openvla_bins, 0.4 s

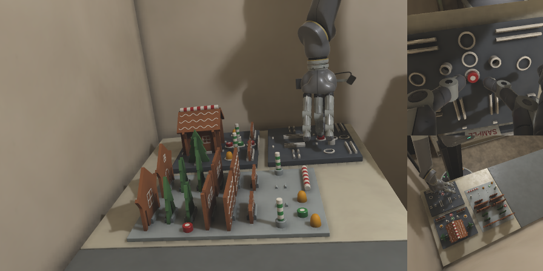R 351 -24 1201, 11 97 23, -33 25 -91, 29, tips 0 -28 176, 30 107 170, 0 24 178, -30 107 170. Base. Camera 446, -13 -94 -30

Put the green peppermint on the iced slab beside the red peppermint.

105 129 72 131 129 128 48 128 128 128 128 136 122 128 128 128 128 136 122 128 128 128
